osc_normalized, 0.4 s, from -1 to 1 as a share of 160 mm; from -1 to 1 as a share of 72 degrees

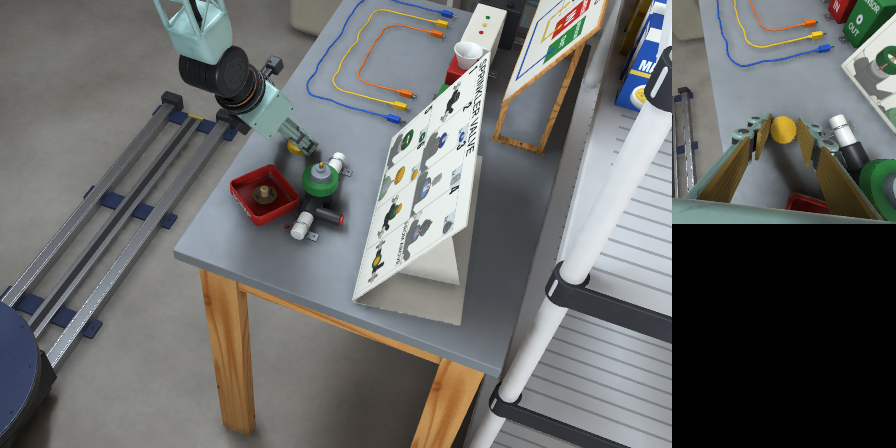R 711 555 30, 24 50 -83, 90 -43 0, 46. Camera 1111 -443 1083, -18 60 -78, 93 36 6

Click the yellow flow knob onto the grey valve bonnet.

[0.017, -0.014, 0.122, 0.000, -0.001, -0.011, 0.61]
